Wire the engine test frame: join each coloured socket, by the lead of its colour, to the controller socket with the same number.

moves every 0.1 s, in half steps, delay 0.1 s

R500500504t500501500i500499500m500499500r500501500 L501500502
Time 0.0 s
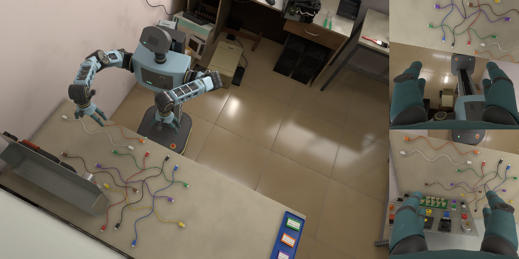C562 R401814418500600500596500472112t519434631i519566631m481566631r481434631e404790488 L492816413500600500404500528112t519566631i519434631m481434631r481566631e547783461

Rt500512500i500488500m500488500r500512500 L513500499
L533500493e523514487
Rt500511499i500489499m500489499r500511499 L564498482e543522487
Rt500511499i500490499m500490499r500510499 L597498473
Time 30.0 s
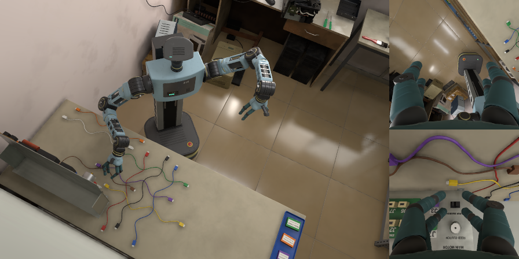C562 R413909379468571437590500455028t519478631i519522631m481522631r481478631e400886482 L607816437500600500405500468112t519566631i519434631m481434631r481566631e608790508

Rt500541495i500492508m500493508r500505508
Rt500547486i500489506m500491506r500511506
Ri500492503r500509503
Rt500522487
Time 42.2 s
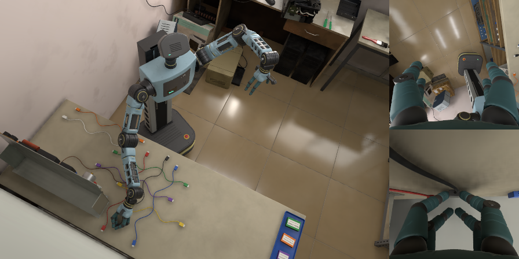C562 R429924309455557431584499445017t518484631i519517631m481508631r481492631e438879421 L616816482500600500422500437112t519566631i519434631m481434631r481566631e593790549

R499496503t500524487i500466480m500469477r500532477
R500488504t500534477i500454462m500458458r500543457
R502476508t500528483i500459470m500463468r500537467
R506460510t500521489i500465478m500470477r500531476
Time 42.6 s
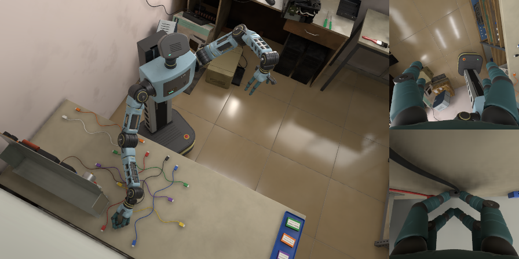C562 R429924309455557432583500445011t518488629i519515630m481504630r481495630e437880421 L616816482500600500422500437112t519566631i519434631m481434631r481566631e593790549

R505450513t500516493i500471484m500476484r500525483
R507448512
R506456510t500518491i500468482m500473481r500527481
R504472507t500523488i500464477m500468476r500532475
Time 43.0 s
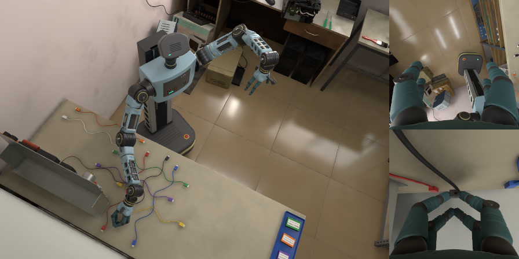C562 R430917311455557431584499445012t518487630i519515631m481505630r481495630e434880422 L616816482500600500422500437112t519566631i519434631m481434631r481566631e593790549

Rt500518491i500470483m500474482r500526482
Rt500517492i500471484m500476483r500525483
R499496503
Rm500475484
hold
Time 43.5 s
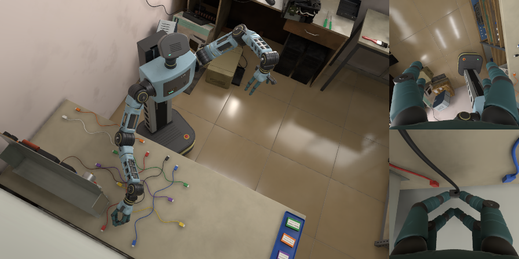C562 R430914311455557431584499445012t518487630i519515631m481505630r481495630e433880423 L616816482500600500422500437112t519566631i519434631m481434631r481566631e593790549

R502498512500498500500
R508496530500496500500
R519492558498490501500
R530486589498484501500t501519491i500468481m500473481r500527480
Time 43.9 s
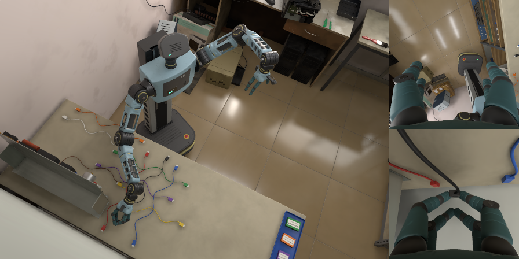C562 R431914313456558431584499446012t518487630i519515631m481505630r481495630e431881424 L616816482500600500422500437112t519566631i519434631m481434631r481566631e593790549

R538482616498478501500t501522488i500463476m500468476r500532475
R543480632498474501500t500526485i500459470m500464470r500536469
R547480639498474501500t500529482i500456465m500461464r500539464
R548480641499474503500t500532478i500453458m500458457r500542457
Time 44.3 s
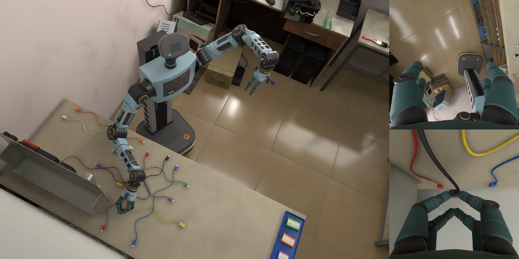C562 R436911330464556426590499456011t519488630i519515630m481505630r481496630e418885437 L616816482500600500422500437112t519566631i519434631m481434631r481566631e593790549

R549480640499474503500t500534475i500451452m500456451r500544451
R548478641499474503500
R546478637497474502500t500534476i500451451
R543476632497476502500
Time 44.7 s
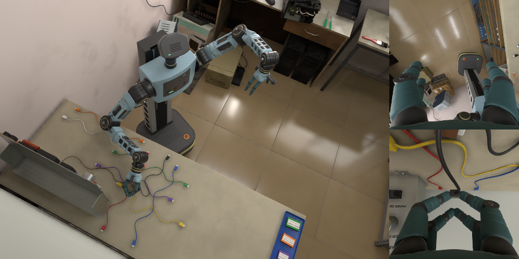C562 R445908353475555421595500470010t519488629i519515630m481505629r481496630e406885453 L616816482500600500422500437112t519566631i519434631m481434631r481566631e593790549

R537478615498478501500
R530482589500484500500
R519488558500490500500
hold
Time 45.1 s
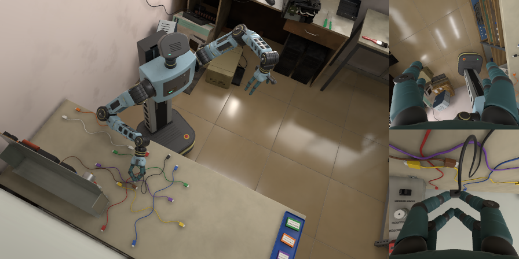C562 R451904373486554417599500483010t519488629i519515630m481505629r481496630e400883467 L616816482500600500422500437112t519566631i519434631m481434631r481566631e593790549

R502498512t500532478i500452454m500458455r500542454
Rt500527484i500455464m500461465r500539464
Rt500522488i500461472m500466473r500534472
Rt500517493i500467480m500473481r500527481
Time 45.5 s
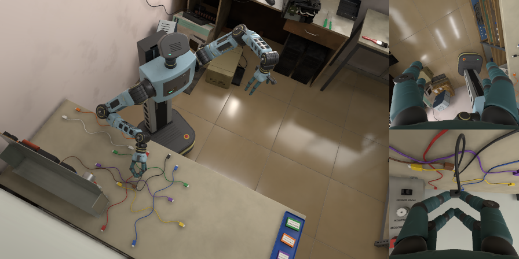C562 R452904377487554417599501485011t519488629i519515630m481505629r481496630e399883469 L616816482500600500422500437112t519566631i519434631m481434631r481566631e593790549

Rt500515494i500470483m500476484r500524484
B499500492
B497500477
R498500501499498498500 B494500459
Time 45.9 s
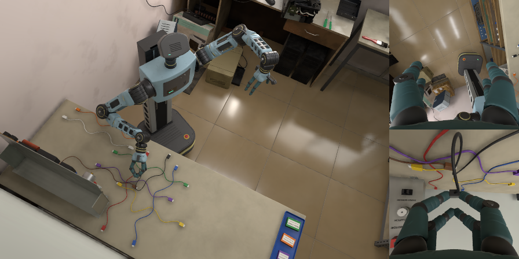C562 R451903377487554417599501484012t519487630i519515630m481505629r481495630e399883470 L616816481500600500422500438112t519566631i519434631m481434631r481566631e593790548

B492500445
B490500435
R499500503500500500500 B489500431
B490500433
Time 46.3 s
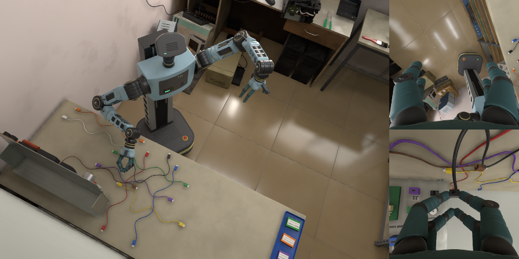C562 R428904386476554419596500471012t519487630i519515630m481505629r481495630e390882486 L606816466500600500414500450112t519566631i519434631m481434631r481566631e594790535

B491500441
B493500453
B495500468
B498500484
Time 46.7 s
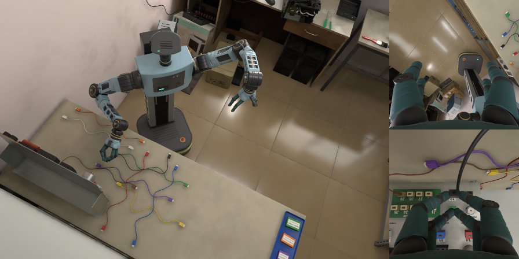C562 R403904401462554425589500455012t519487630i519515630m481505629r481495630e383883506 L592816449500600500406500465112t519566631i519434631m481434631r481566631e592790519

B500499488
B500497477
B499494458
B498492443
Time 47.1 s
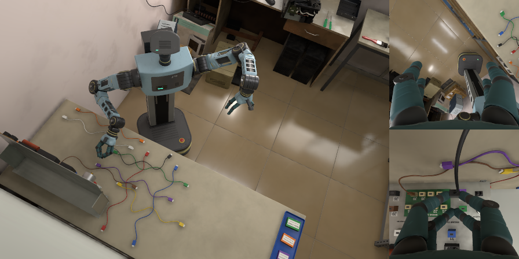C562 R396903406458554427587500450012t519487630i519515630m481505629r481495630e381883512 L587816443500600500404500471112t519566631i519434631m481434631r481566631e591790514

B498491434
B498491431
B498491434
B498492442
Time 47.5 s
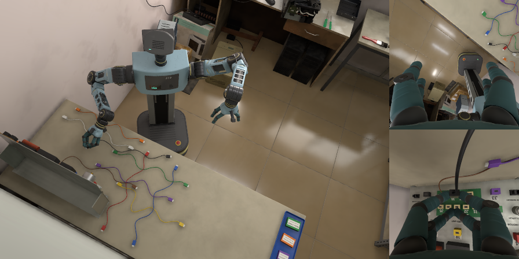C562 R371904424445554436576500435012t519487630i519515630m481505629r481495630e376883531 L566816426500600500401500488112t519566631i519434631m481434631r481566631e582790495

Ri501471483 B499494455
Ri501471483 B499496471
Ri501471483
Ri501471483
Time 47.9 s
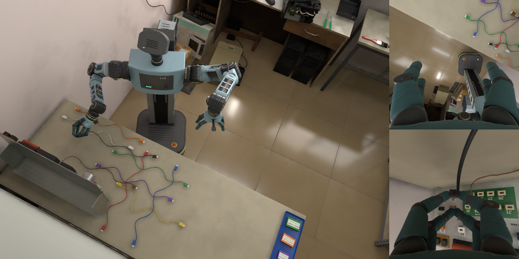C562 R355904440437554444567500425012t519487630i519514630m481505629r481495630e374882545 L548816415500600500400500502112t519566631i519434631m481434631r481566631e574790481

Ri501471483
Ri502471483
Rt499517492i502471483
Ri502471483
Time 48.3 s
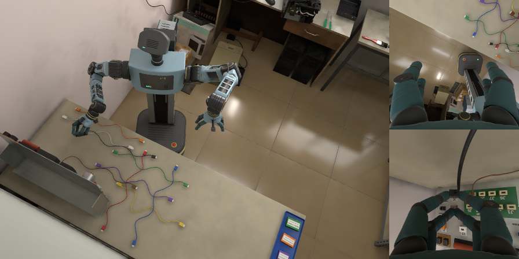C562 R355904440437554444566500425012t519487630i519514630m481505629r481495630e374883545 L548816415500600500400500502112t519566631i519434631m481434631r481566631e574790481

Ri502471483
Ri502471483
Ri502471483
Ri502471483
